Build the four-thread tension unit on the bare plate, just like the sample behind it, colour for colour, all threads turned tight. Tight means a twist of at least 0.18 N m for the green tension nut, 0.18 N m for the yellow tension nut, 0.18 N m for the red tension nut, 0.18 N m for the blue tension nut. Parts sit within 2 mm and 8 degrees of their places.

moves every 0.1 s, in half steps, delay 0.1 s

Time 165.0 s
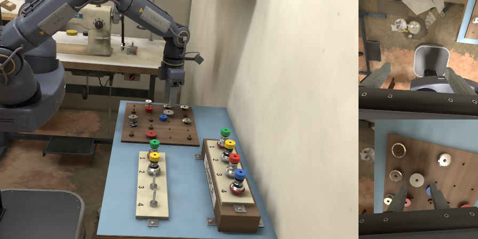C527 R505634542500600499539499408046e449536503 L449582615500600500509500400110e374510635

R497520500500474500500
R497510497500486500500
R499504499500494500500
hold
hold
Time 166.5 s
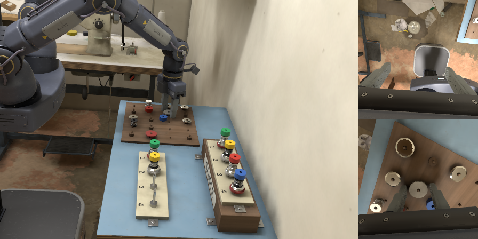C527 R506644543500600500556500417046e454541504 L449582615500600500509500400110e374510635

hold
hold
hold
R499488499500500500494
R499466499
R498440496500502500500
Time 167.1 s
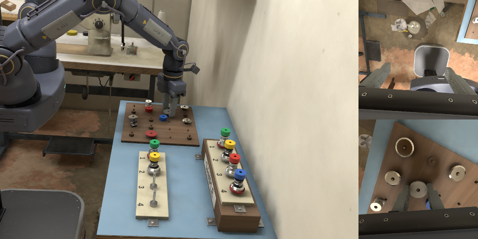C527 R506643542500600500556500417033e453541503 L449582615500600500509500400110e374510635

R497422486500504500500
R495426459500506500500
R494448428500510500500
R493472405500512500500
R491486393500516500500
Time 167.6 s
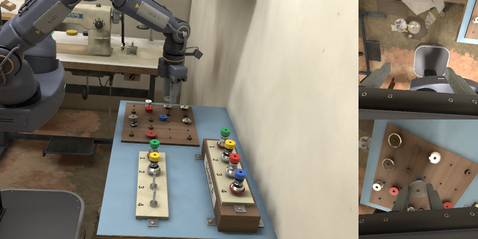C527 R505627531500600500551500414033e446532497 L449582615500600500509500400110e374510635

R491494390500518500500
R493498391500518500500
R491500387499518501500
R492498388500516500500e477498451
R492498388500516500500e477500451
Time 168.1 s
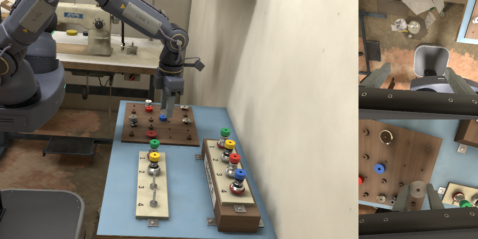C527 R503626502500600500537500407033e438529484 L449582614500600500509500400110e374510635

R491498387500518500500
R491498390499518499500
R491500390499518499500
R491500390500518500500
R491498390500518500500
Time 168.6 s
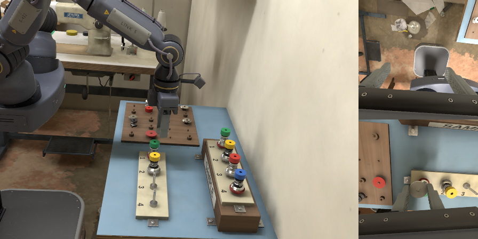C527 R501626472500600500521500402033e433529473 L449582614500600500509500400110e374510635

R491498390499516501500
R491500396500514500500
R493504405499510499500
R493510417499508499500
R495518441
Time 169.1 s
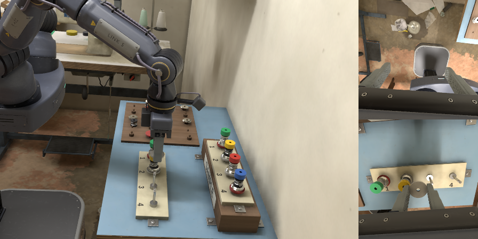C527 R500626444500600500508500400033e431533464 L449582614500600500509500400110e374510635

R496524472
R498520493
R497508500
hold
hold
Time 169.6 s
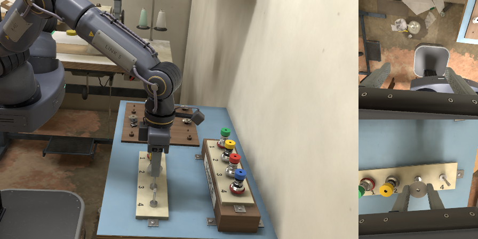C527 R499631438500600500507500400033e433537461 L449582614500600500509500400110e374510635

hold
hold
hold
R500498503
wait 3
R497500503
R497502503
R499506501
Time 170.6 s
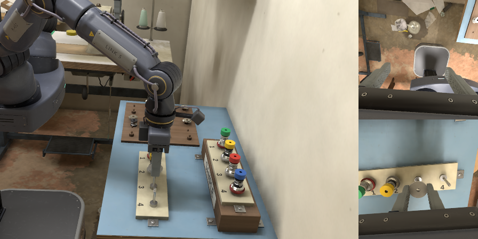C527 R499631438500600500507500400033e433537461 L449582614500600500509500400110e374510635

R497508500
R497510500
R499510501
R499510501
R499510501
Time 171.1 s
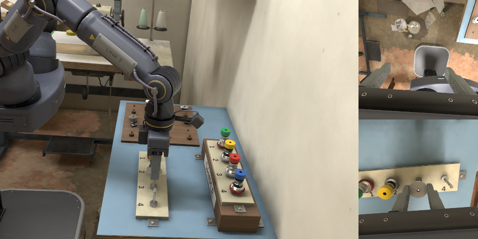C527 R499634439500600500507500400033e434538461 L449582614500600500509500400110e374510635

R497508500
R497508500
R497512500
R499498501
hold
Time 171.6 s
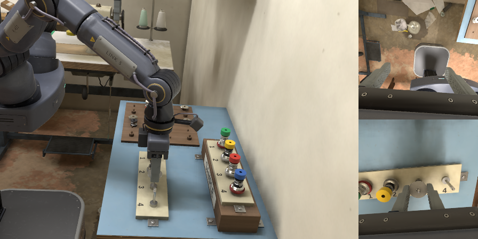C527 R499635439501600500507499400033e434539461 L449582614500600500509500400110e374510635

hold
R497498500
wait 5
R497500500
R497502500
R499506501
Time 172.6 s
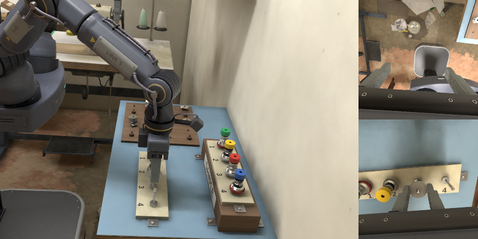C527 R499636438500600500507500400033e434539461 L449582614500600500509500400110e374510635

R499508501
R499510501
R497510500
R497510500
R499510501
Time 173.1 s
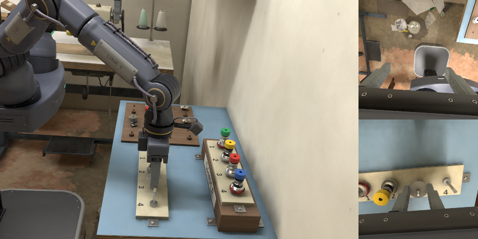C527 R499638438500600500507500400033e435540460 L449582614500600500509500400110e374510635

R499510501
R499510501
R497508500
R497508500
R497510500
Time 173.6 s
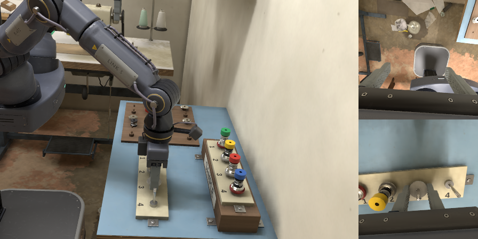C527 R499641438500600500507500400033e436541460 L449582614500600500509500400110e374510635

R499510501
R499506501
hold
hold
R496498502500500500510
R496498502500500500507
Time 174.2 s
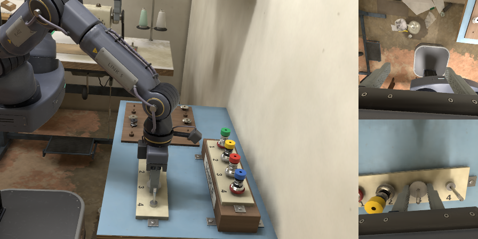C527 R499643438500600500507500400033e437542459 L449582614500600500509500400110e374510635

R499498501
hold
hold
hold
R497488500
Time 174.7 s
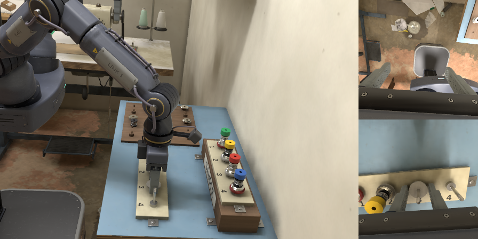C527 R499644438500600500507500400040e437542460 L449582614500600500509500400110e374510635

R497470500
R500446506
R502428516
R505430535
R513450565
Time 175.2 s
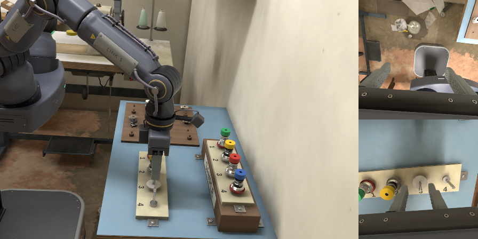C527 R500632440500600500507500400040e434538461 L449582614500600500509500400110e374510635

R521472591
R523490604
R523498604
R523498604
R523498604
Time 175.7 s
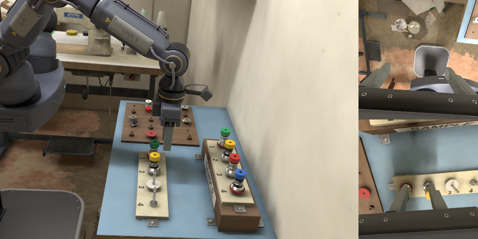C527 R506627465500600500507500400040e435532470 L449582614500600500509500400110e374510635

R523498604
R523500604
R523500604
R523498607
R523498604
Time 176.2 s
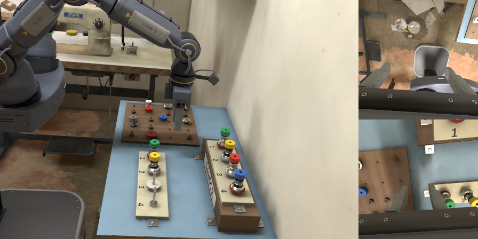C527 R512627493500600500507500400040e442533482 L449582614500600500509500400110e374510635

R524500603
R523500601
R521504597
R521512591
R516526576
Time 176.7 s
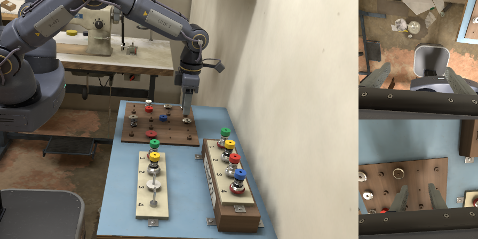C527 R518627518500600500507500400040e450537496 L449582614500600500509500400110e374510635

R510542556
R507546534
R503540514e519528504
R500526503
R497512497
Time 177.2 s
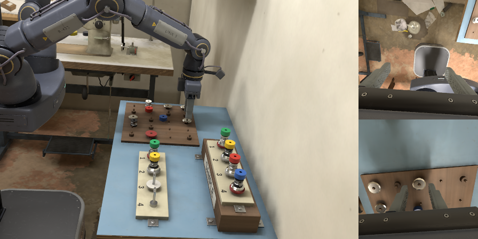C527 R522638531500600499507499400040e456545504 L449582615500600500509500400110e374510635

hold
R499498499
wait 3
R499498499
R497498497
hold
hold
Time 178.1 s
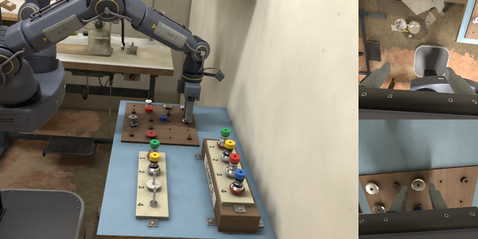C527 R521639531500600500507500400040e456546503 L449582614500600500509500400110e374510635

hold
R499510499
R499520499
R499524499
R499518499
hold
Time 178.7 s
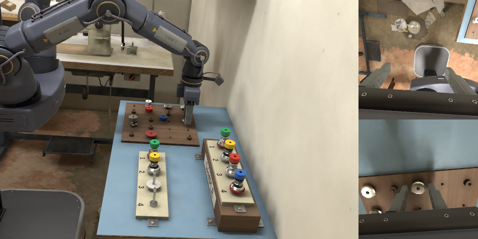C527 R521643531500600500507500400040e457547503 L449582614500600500509500400110e374510635

R499502499
hold
hold
R497498500500500500483
hold
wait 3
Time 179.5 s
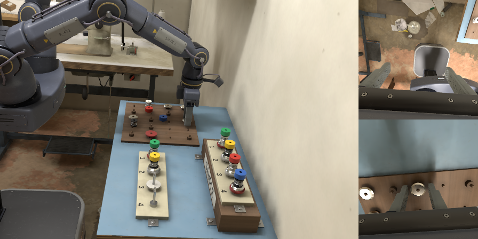C527 R521644531500600500507500400033e458548504 L449582614500600500509500400110e374510635

hold
R499494499
R499476499500500500492
R499452499
R497430489
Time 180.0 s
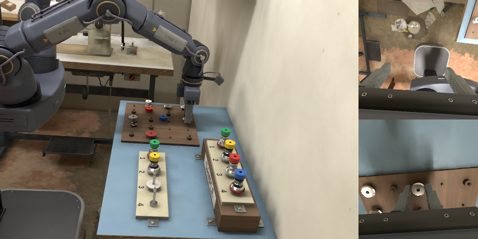C527 R521641530500600500507500400028e457547503 L449582614500600500509500400110e374510635

R491424472
R483438443
R476458414
R476480397
R474492390
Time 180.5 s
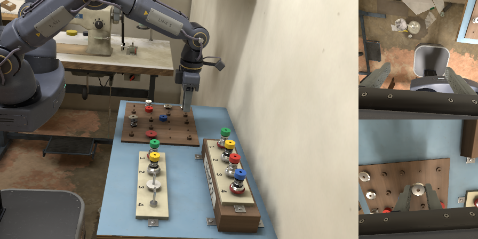C527 R518626516500600500507500400028e450537496 L449582614500600500509500400110e374510635

R471498390
R471498390
R471498393
R471498390
R471498390
